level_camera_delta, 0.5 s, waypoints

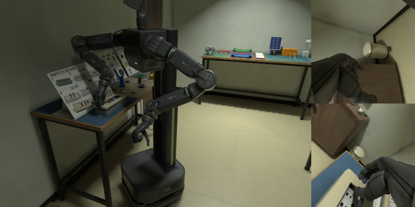R -333 500 1121, -7 100 -1, -37 -4 -93, 15, tips 13 25 104, 20 52 105, 6 52 105, -9 36 47, -18 35 43. L -78 596 842, 16 86 -48, 95 0 32, 43, tips 12 -1 104, 13 -77 105, 6 -37 62, -8 -34 55, -18 -33 50. Base. Camera 567, 0 40 92, 100 1 0

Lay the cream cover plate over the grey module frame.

R501506501498500502485t501517494i499492497m499492497r500500500l500500500 L500500500500500500499t500500500i500500500m500500499r500500500l500499499 B500500500
